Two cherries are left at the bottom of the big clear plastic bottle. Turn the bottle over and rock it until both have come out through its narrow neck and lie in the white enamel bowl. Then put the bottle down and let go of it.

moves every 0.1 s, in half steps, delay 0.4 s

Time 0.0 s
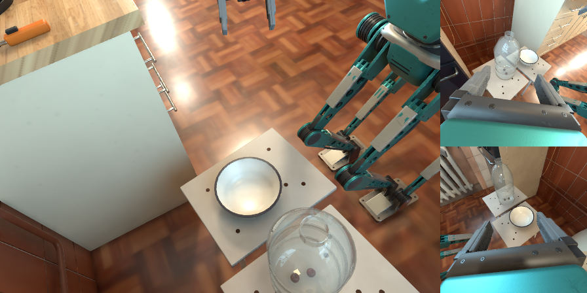C553 R498599397500555417400492495094e526616493 L576602279417549525530501596094e668606313

hold
R503504488497500500500
R509508466494502499500
R515514444494502499500
R518516428492502499500
R520520414486502498500
R525522403484502499500
R527524394484504499500e524540419
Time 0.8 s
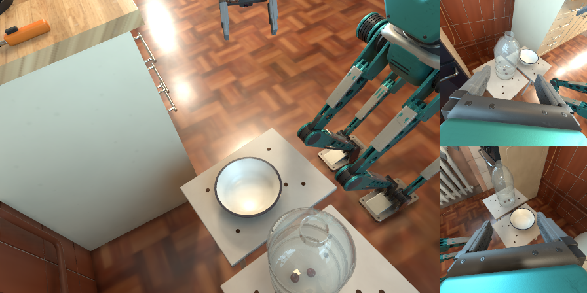C553 R499601390499553415400492496094e526618488 L576602279417549525530501596094e668606313

R527524387483504498500
R528526385480504497500
R528524385480504497500
R527524384479504496500
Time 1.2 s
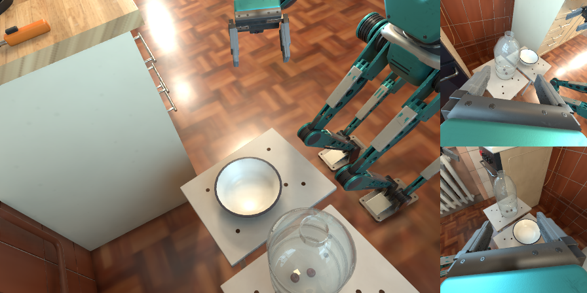C553 R504606369498543410400493498094e528626473 L576602279417549525530501596094e668606313

R524522383478504497500
R522522387476504498500
R522520390476504498500
R520518397476504495500
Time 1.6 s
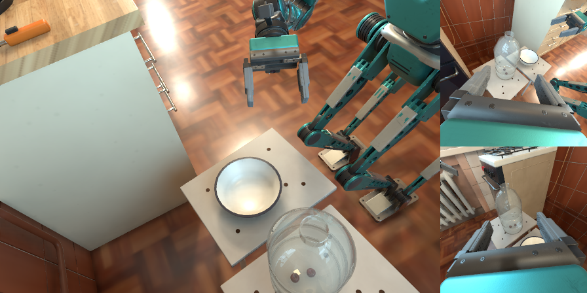C553 R510611344497530405400495502094e535632455 L576602279417549525529501596094e668606313

R517512409478504497500
R512510426480504497500
R507508440483502498500
R501506462489502498500
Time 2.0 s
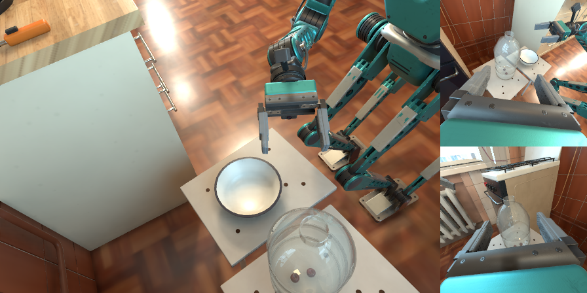C553 R514615319495513401400498505094e542632439 L576602279417549525529501596094e668606313

hold
R499500498
hold
R500502500499500498496
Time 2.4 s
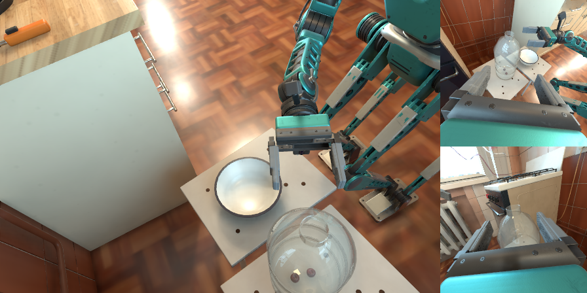C553 R516617306494501400400500506094e541628431 L576602279417549525530501596094e668606313

R498500491
R497498477500500500489
R499498463
R499498453500500500483
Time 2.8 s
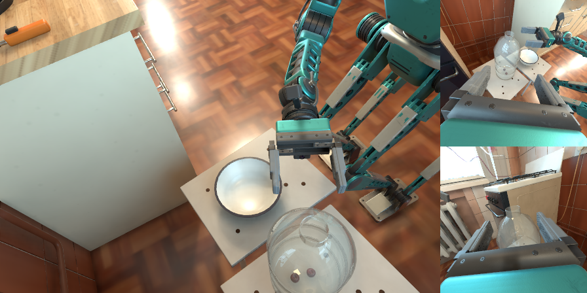C553 R516617306493500400400500507094e541628431 L576602279417549525530501596094e668606313

R500498447e500466450
R496500445e510464444
R497500460e501468462
R499500483e482476489
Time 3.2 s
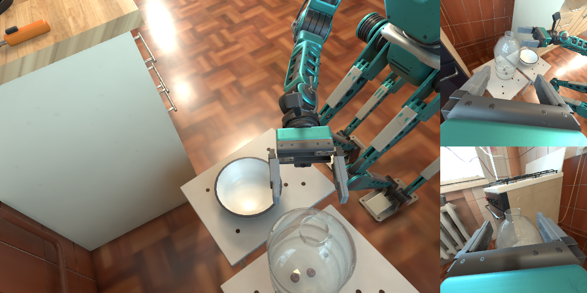C553 R516616298494500400400500506088e538622424 L576602279417549525530501596094e668606313

Re472484503
R498502501
Re478488504
R500500500
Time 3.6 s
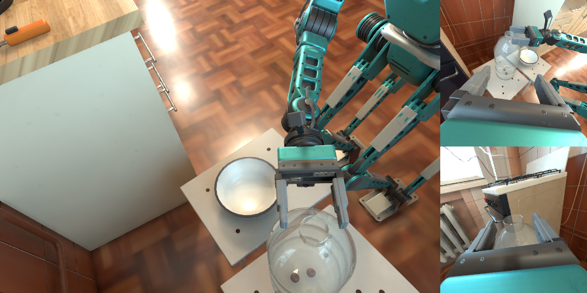C553 R515616290494499400400500506077e538616416 L576602279417549525530501596094e668606313

hold
Re488490501
hold
R497500500502502499495
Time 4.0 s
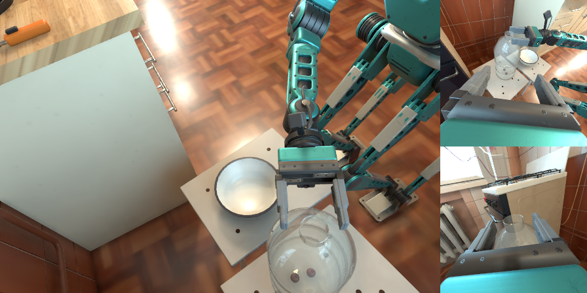C553 R515616290493500400400500507077e533614417 L576602279417549525530501596094e668606313

R499500486
R499500473500500500460e525488466
R501500472500498500460e526486465
R500500480500500500460e519488475
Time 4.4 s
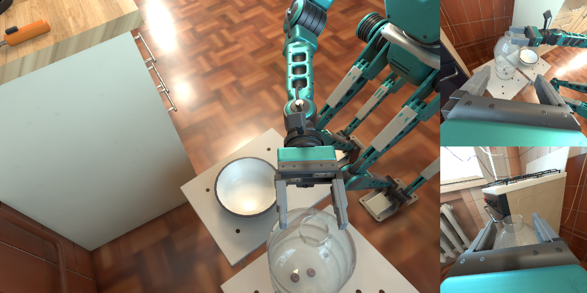C553 R515616290493500400400500507077e532612417 L576602279417549525530501596094e668606313

R500500490500500500460
R500500497500500500460
R500500500500500500490
R500500500500500500490
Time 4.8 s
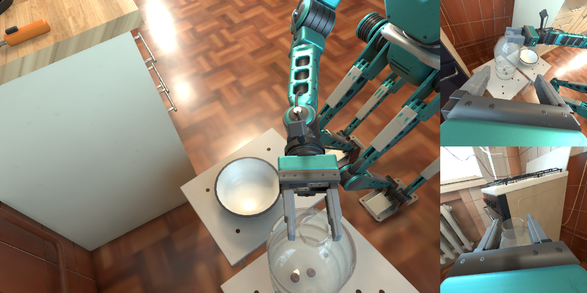C553 R515616285493500400400501507045e536609411 L576602279417549525530501596094e668606313

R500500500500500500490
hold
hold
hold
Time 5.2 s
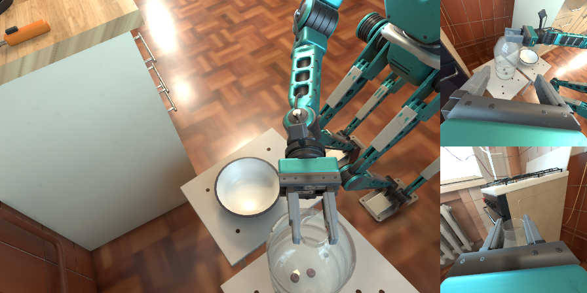C553 R515616284493500400400501507041e537609410 L576602279417549525530501596094e668606313

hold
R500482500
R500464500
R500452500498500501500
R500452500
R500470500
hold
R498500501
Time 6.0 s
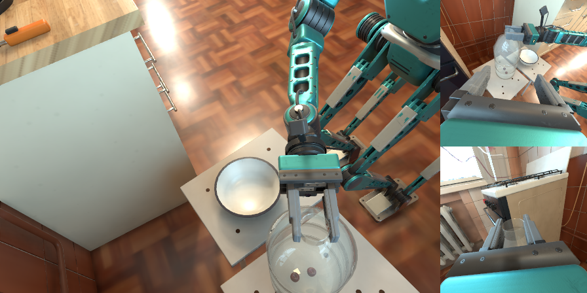C553 R515611284493500400400500507042e532606412 L576602279417549525530501596094e668606313

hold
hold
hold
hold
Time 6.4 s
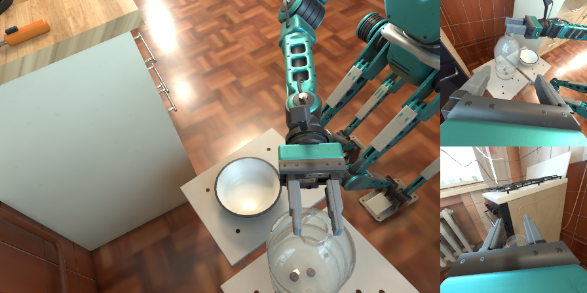C553 R515606284493500400400500507042e529603412 L576602279417549525530501596094e668606313

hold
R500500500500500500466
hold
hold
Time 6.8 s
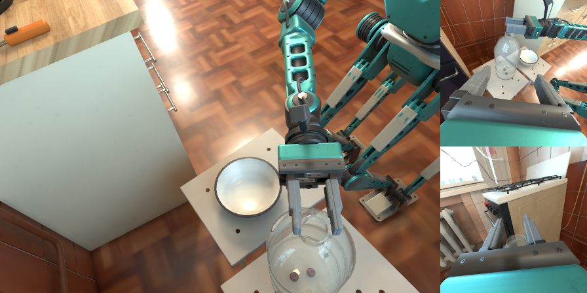C553 R515606285493499400400500507034e529603412 L576602279417549525530501596094e668606313

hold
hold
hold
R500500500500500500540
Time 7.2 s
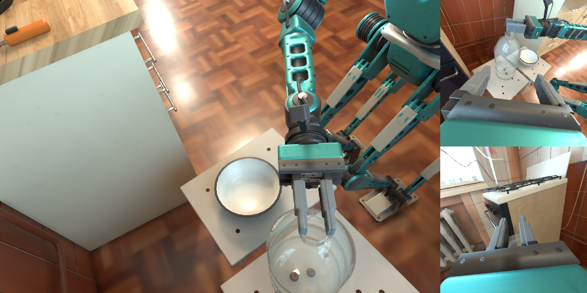C553 R515606285493499400400500507017e529603412 L576602279417549525530501596094e668606313

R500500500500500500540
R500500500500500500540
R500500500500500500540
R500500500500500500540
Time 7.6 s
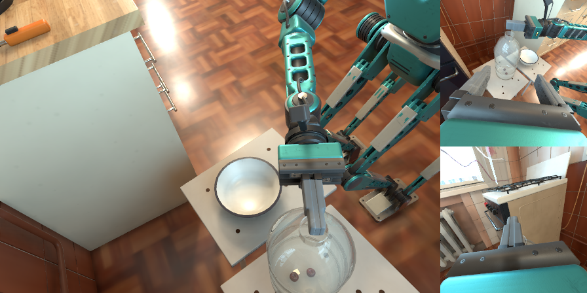C553 R515606285493499400400500507000e529603412 L576602279417549525530501596094e668606313

R500500500500500500540
R500500500500500500536
hold
hold
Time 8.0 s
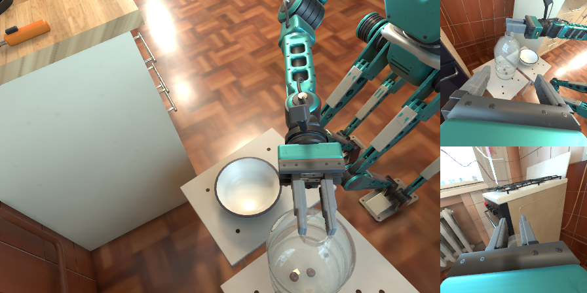C553 R515606285493499400400500507036e529603412 L576602279417549525530501596094e668606313

hold
hold
hold
R500504500
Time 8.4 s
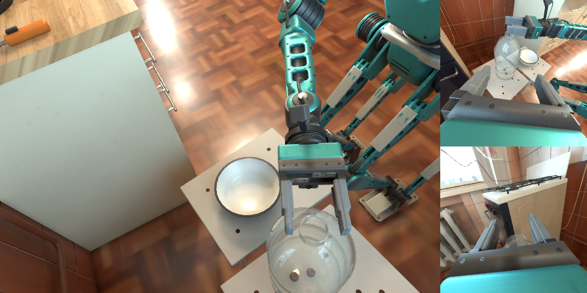C553 R515606285493499400400500507072e529603412 L576602279417549525530501596094e668606313

R500516500
R501530502503500500500
R498538501
R500536500500500500500
R502530499
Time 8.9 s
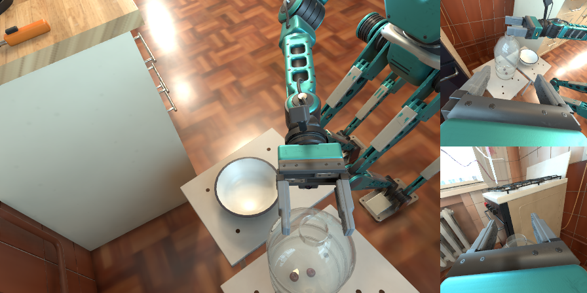C553 R515608285493499400400500507072e530604412 L576602279417549525530501596094e668606313

R500518500
R500508500
hold
hold
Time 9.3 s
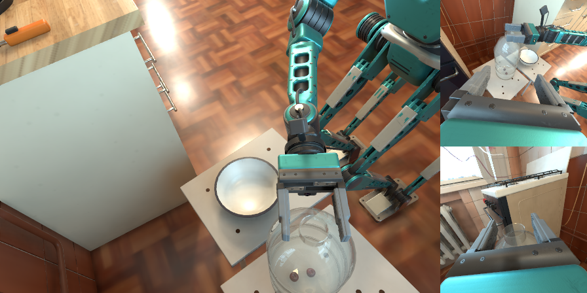C553 R515615285493500400400500507072e535609411 L576602279417549525530501596094e668606313

R500500500500500500460
R500500500500500500460
R500500500500500500460
hold
R500500500500500500460
R500500500500500500460
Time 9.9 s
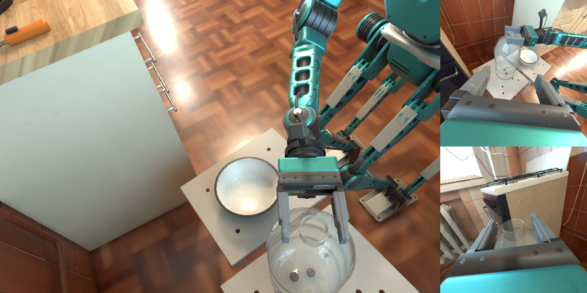C553 R515616285493500400400500507072e536609411 L576602279417549525530501596094e668606313

R500500500500500500460
R500500500500500500490
R500500500500500500490
R500500500500500500490
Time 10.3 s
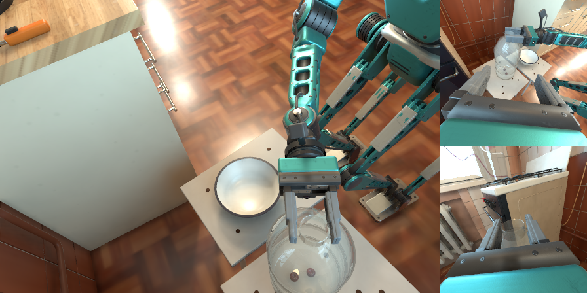C553 R515616285493500400400500507042e536609411 L576602279417549525530501596094e668606313

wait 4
R500482500
R500464500
R500452500
R500452500
R500470500
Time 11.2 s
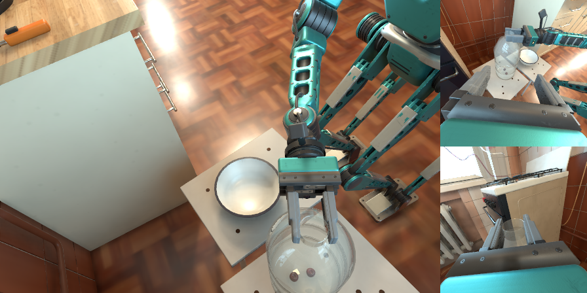C553 R515615285493500400400500507041e535609411 L576602279417549525530501596094e668606313

hold
hold
R496498511497500492500
R490498523496500485500
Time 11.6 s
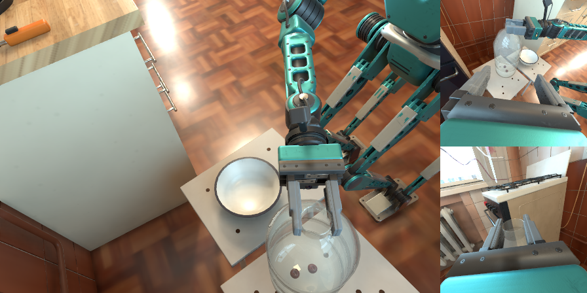C553 R514606285493501400400500507041e527602413 L576602279417549525530501596094e668606313

R479500539499502478500
R475500549499502473500
R467504563497502467500
R463510571497502462500
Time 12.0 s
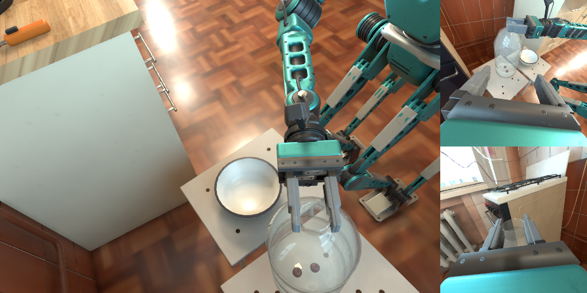C553 R513606287493499400400506507041e526604415 L576602279417549525530501596094e668606313

R460520573499504458500
R462528572500504457500
R462536569502504456500
R464542568502504456500
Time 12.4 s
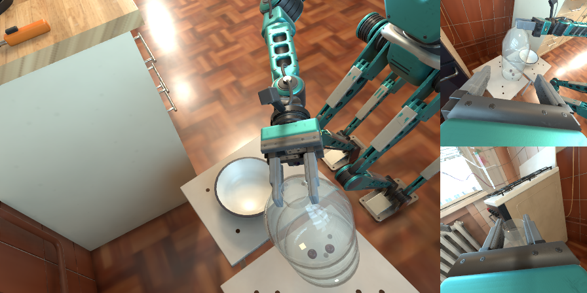C553 R507607301491500400405530508041e517605429 L576602279417549525530501596094e668606313

R467554563503504458500
R470562556504504459500
R475562544502506463500
R481556537501506469500
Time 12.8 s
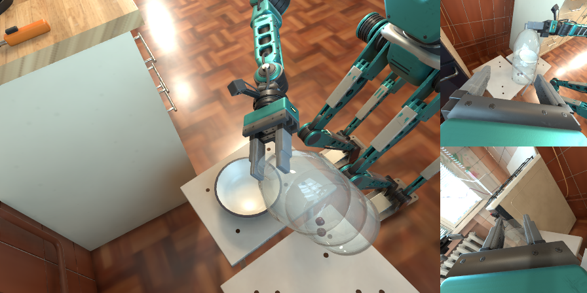C553 R499615316488504401421560512041e513609444 L576602279417549526530501596094e668606313

R485546529502504473500
R487536522503502480500
R493518510502502489500
hold
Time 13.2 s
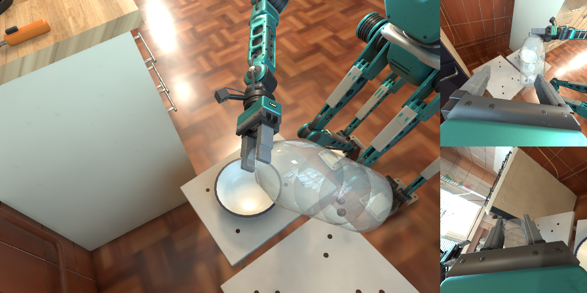C553 R494628327487509401441579515041e515614453 L576602279417549525530501596094e668606313

R502500499
hold
R500500500
R500500500500500497500
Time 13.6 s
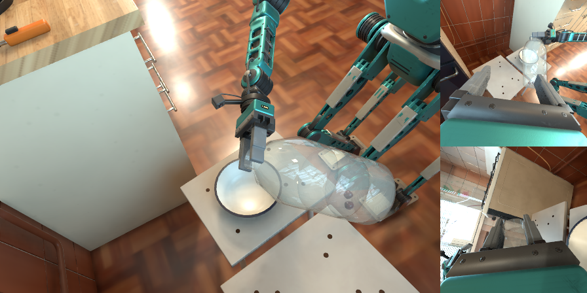C553 R492633330486511402449584517041e515615455 L576602279417549525530501596094e668606313

R496508505501500492500
R492524516501502482500
R485546526501506472500
R483564533501508462500
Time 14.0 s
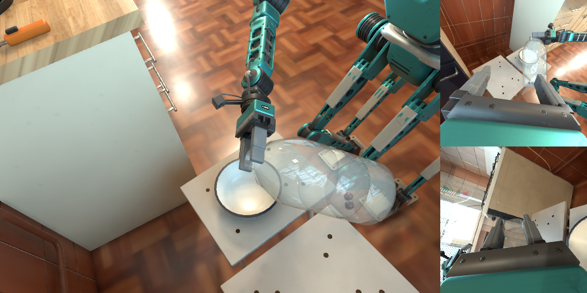C553 R492633330486511402449584517041e515615455 L576602279417549525530501596094e668606313

R484572532503508455500
R483576528504508452500
R487572522504510452500
R492562516503510455500
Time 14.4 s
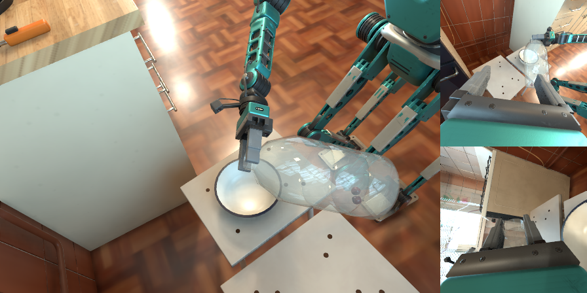C553 R490642335485514402468593518041e517617458 L576602279417549525530501596094e668606313

R496544508501510459500
R498528501501508464500
R500518500503508470500
R500512500502506476500
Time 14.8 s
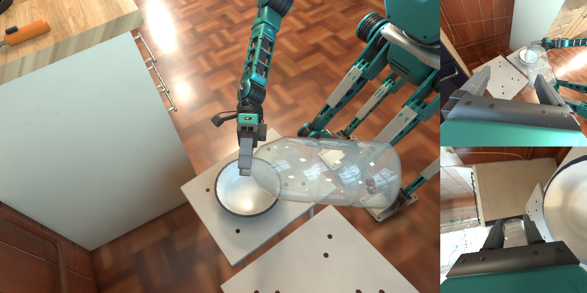C553 R487657340485521403504598521041e519618457 L576602279417549525530501596094e668606313

R500510500501504482500
R500508500501504484500
R500506500501504484500
R500504500499504483500
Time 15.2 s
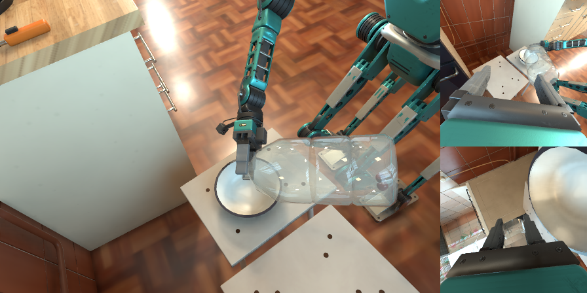C553 R487662340485525404527594520041e518618456 L576602279417549525530501596094e668606313

R500504500499504486500
R500506500499504486500
R500506500499504486500
R500504500498504484500
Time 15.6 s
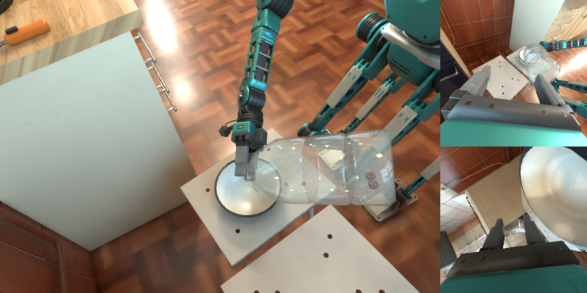C553 R487664340485527405539590519041e518617455 L576602279417549525530501596094e668606313

R500504500499504483500
R500504500499504483500
R500504500498504481500
R500506500497506480500
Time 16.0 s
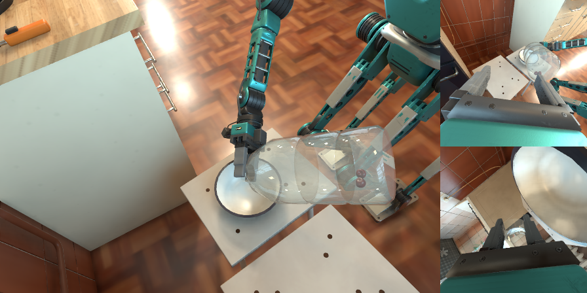C553 R486665340484528405549586517041e517617454 L576602279417549525530501596094e668606313

R499508498498508474500
R500510500496510468500
R498510501496510465500
R498512501496510465500
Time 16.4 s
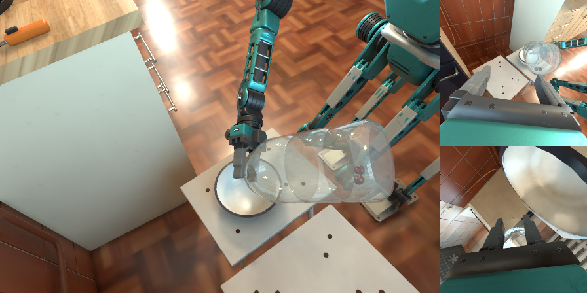C553 R486666340485529405561578514041e517616454 L576602279417549525530501596094e668606313

R499508498495510466500
R499506498495510466500e496494491
R500506500495510466500
R500506500496510468500
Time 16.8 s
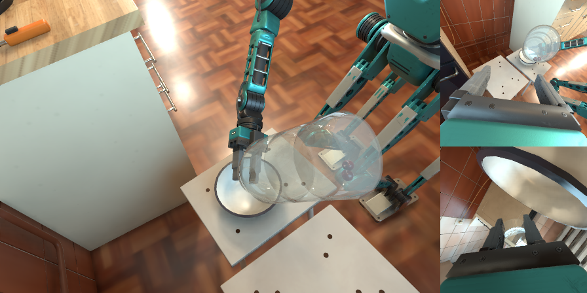C553 R486669340485529406579560506041e517616452 L576602279417549525530501596094e668606313

R500508500496510468500
R497506500496510468500
R498506501496510468500
R498504501496510468500
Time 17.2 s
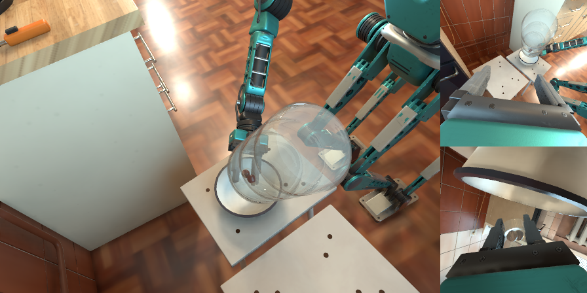C553 R486670340485529406592539497041e516615451 L576602279417549525530501596094e668606313

R498504501494508469500
R497502500495508474500
hold
R502498499500498507500
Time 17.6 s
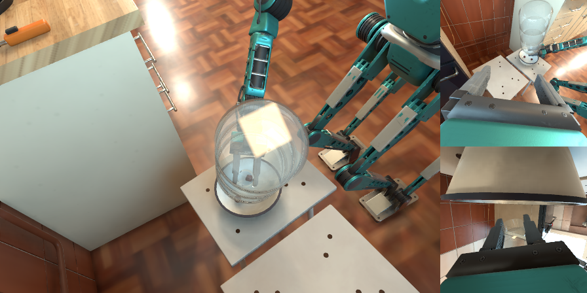C553 R486672340485529406598514488041e516614449 L576602279417549525530501596094e668606313

R503496500503490528500
R503494500505486544500
R503492500505488544500
R500494500505490534500
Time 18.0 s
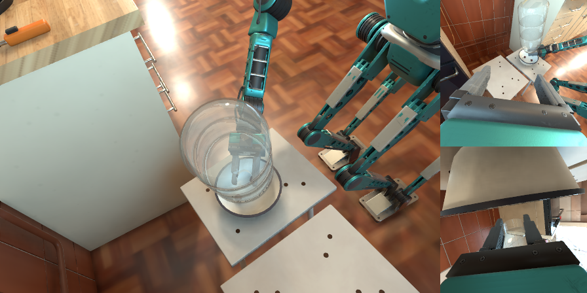C553 R485672340485529406599505485041e516614449 L576602279417549525530501596094e668606313

R500496500501496514500
R500502500498502491500
R498506501495508471500
R497506500493514458500
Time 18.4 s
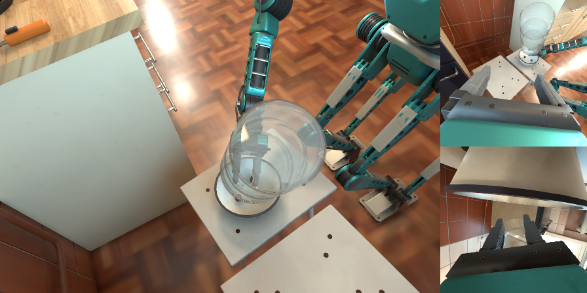C553 R486671340485529406594535496041e516615450 L576602279417549525530501596094e668606313

R498506501493514458500
R500504500496510465500
R499500498497506480500
R500500500498502491500
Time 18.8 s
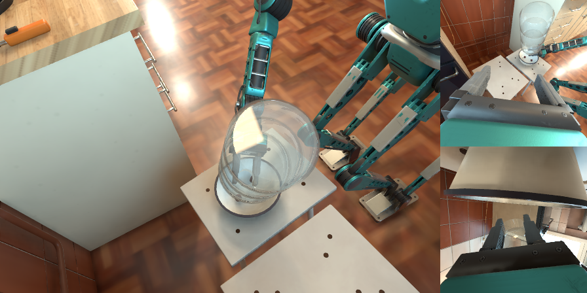C553 R486671340485529405598517489041e516615449 L576602279417549525530501596094e668606313

hold
hold
hold
R500498500500498510500
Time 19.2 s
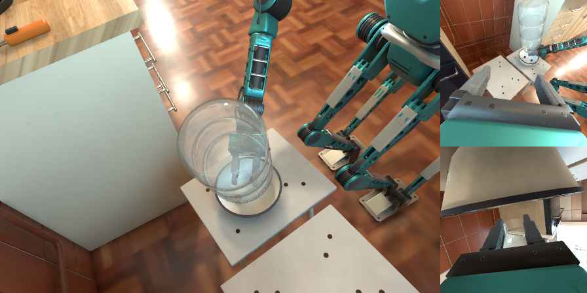C553 R485672340485529406599499484041e516614448 L576602279417549525530501596094e668606313

R502496499503494520500
R502496499503492528500
R502494499503490533500
R503494500505488539500
R503492500505486544500e498498507
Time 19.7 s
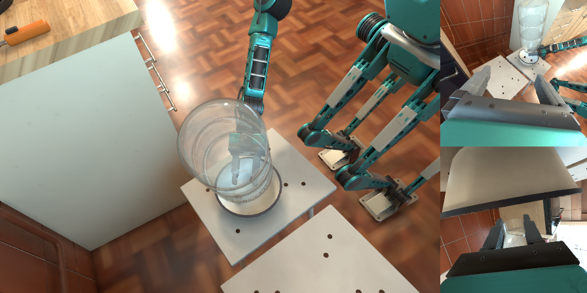C553 R485672340485529406599504485041e516614449 L576602279417549525530501596094e668606313

R500490500506486548500
R502488499506486548500
R503488500506486548500
R503486500506486548500
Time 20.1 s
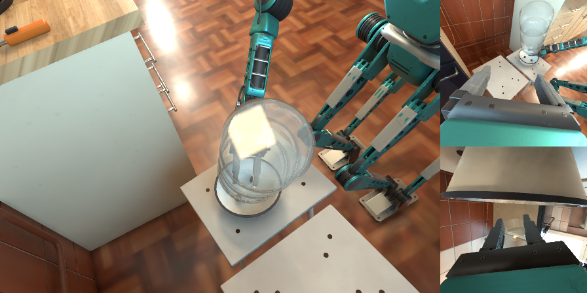C553 R486671340485529405595532494041e516615450 L576602279417549525530501596094e668606313

R500484500505486546500
R502484499505486546500
R501484502503486548500
R503482500501486547500
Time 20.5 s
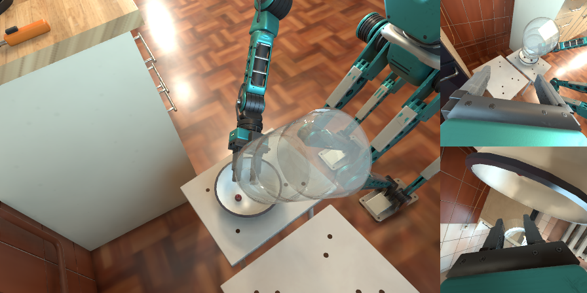C553 R486668340485529406576565507041e517616452 L576602279417549525530501596094e668606313

R500478500499486548500
R502474499499486548500
R502468499499488548500
R504458495496488548500
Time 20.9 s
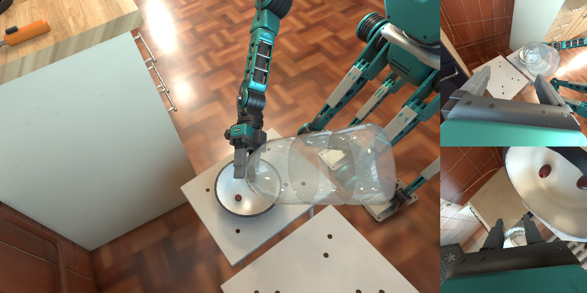C553 R487665340484528405546587518041e517617455 L576602279417549525530501596094e668606313

R506442488496488548500
R513428480496488548500
R515418471496490548500
R518416464496490548500
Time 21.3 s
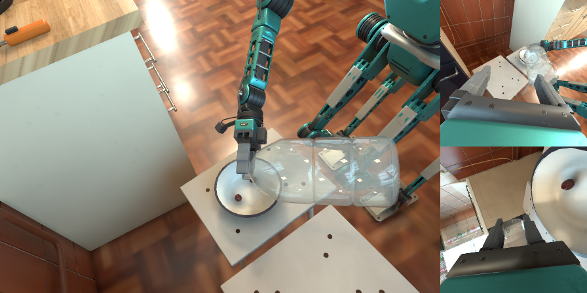C553 R487658340485522404507597521041e518618457 L576602279417549525530501596094e668606313

R525414456495490549500
R530414450495492549500
R530412444495492549500
R531412439496492551500
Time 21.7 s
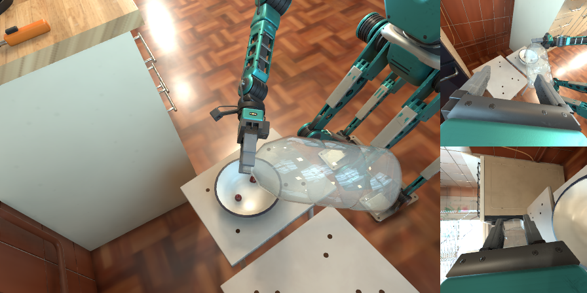C553 R489643335486515402468593519041e516616457 L576602279417549525530501596094e668606313

R536420432496494551500
R540432427495494549500
R541448421498496550500
R543460417498496550500
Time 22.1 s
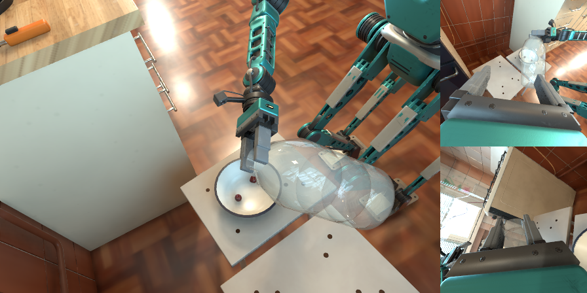C553 R495624323488507401433573514041e513611448 L576602279417549525530501596094e668606313

R547472414499496548500
R546482412501496547500
R542502420503496543500
R533522435502498536500
